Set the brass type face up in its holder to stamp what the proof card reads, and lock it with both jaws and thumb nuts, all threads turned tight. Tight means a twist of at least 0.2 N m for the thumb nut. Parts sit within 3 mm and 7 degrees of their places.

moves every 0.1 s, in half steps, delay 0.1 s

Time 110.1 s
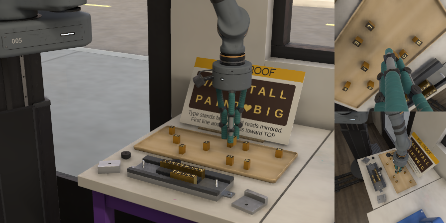C521 R539637560501600500582499443021e508512558

R407502434501496502500
R407500434499494503500
R405500435
R406500437499496503500
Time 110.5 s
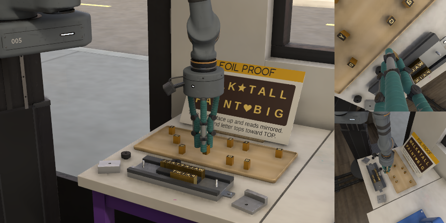C521 R520637546501600500584499446020e503506547

R412502439501496502500e487490437
R424502446501496502500
R449510460
R472518471498498501500
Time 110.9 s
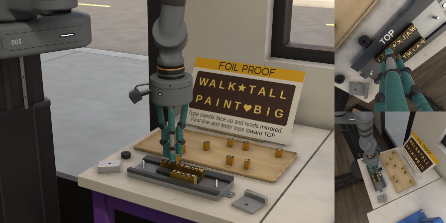C521 R501638533501600501586500448021e500504532

R491520482
R505516491
hold
R503502501
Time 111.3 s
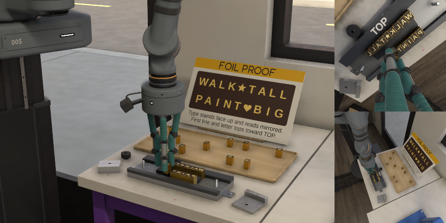C521 R497641529500600500586500449021e499508528

hold
hold
hold
R500504500
R501508497
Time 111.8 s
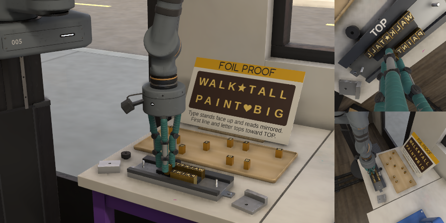C521 R498642529500600500586500449020e500508528

R503510496
R504510498
R504510498500502500500
R502508499
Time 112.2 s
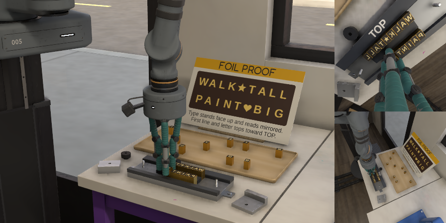C521 R498644528500600500586500449021e500510527

R500504500
hold
hold
R500500500500500500510
